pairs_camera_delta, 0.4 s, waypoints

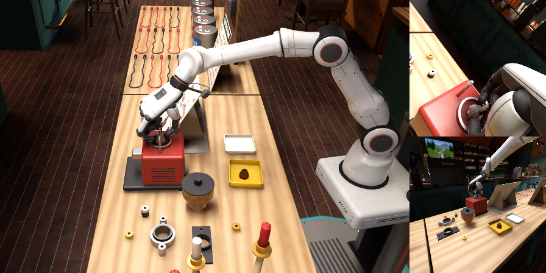R -154 9 1375, -5 80 60, -89 24 -39, 21, tips 24 37 155, 24 95 157, 9 63 97, -14 58 86, -31 55 78. Base. Camera 1780, 4 -80 -60

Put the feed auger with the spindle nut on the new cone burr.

position x=+3 y=-49 z=-37 rotation rx=+0.1 ry=+0.0 rz=+0.0 grip=-1 thumb thumb_x=+0 thumb_y=+0 thumb_z=+0 index index_x=+0 index_y=+0 index_z=+0 middle middle_x=+0 middle_y=-1 middle_z=+7 ring ring_x=+0 ring_y=-1 ring_z=+7 little little_x=+1 little_y=+0 little_z=+4 | base forward=+0 left=+0 turn_left=+0.0
